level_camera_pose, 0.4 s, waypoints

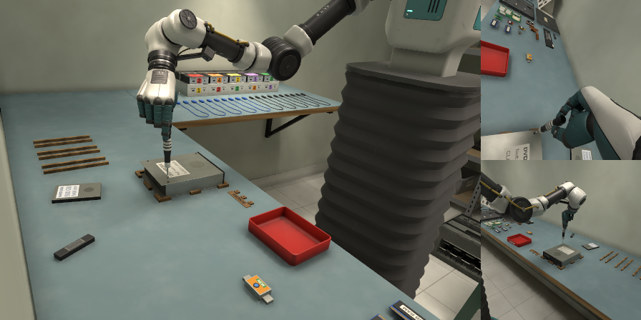R -141 264 724, 4 100 -4, 4 -5 -100, 4, tips 15 33 124, 16 60 125, 7 44 67, -9 40 59, -20 38 54. Base. Camera 1226, 4 40 92, 100 -9 0
R465566431504600496504495400004t500500500i500500500m500500500r500500500l500500500 B500500500

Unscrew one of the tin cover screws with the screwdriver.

R465564432501600494446496416000t501512497i502489496l500501500
